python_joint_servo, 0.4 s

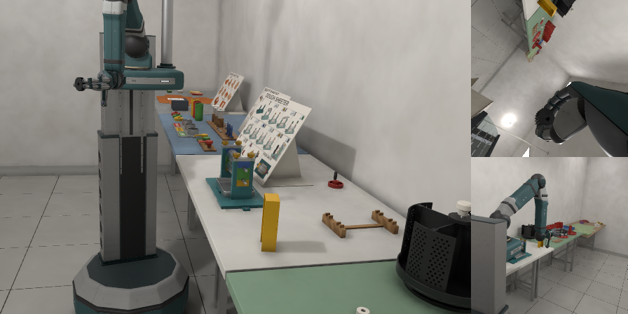R joints 27 41 136 -93 -83, 527 -270 1212, 45 -89 0, 88 44 16, 33, tips 15 22 124, 21 70 125, 4 71 125. Torso joints 849. Base. Camera 2004 -433 1389, -87 42 -26, 42 91 6
arm.servo_j([0.466, 0.718, 2.382, -1.625, -1.442])
arm.gripper.move(0.033)
arm.move_thumb(0.015, 0.022, 0.124)
arm.move_index(0.021, 0.070, 0.125)
arm.move_middle(0.004, 0.071, 0.125)
torso.move(0.849)
base.move(0.000, 0.000, 0.000)

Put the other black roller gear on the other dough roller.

arm.servo_j([0.463, 0.717, 2.382, -1.624, -1.442])
arm.gripper.move(0.019)
arm.move_thumb(0.017, 0.043, 0.119)
arm.move_index(0.020, 0.057, 0.122)
arm.move_middle(0.005, 0.065, 0.123)
base.move(-0.033, -0.004, 0.229)
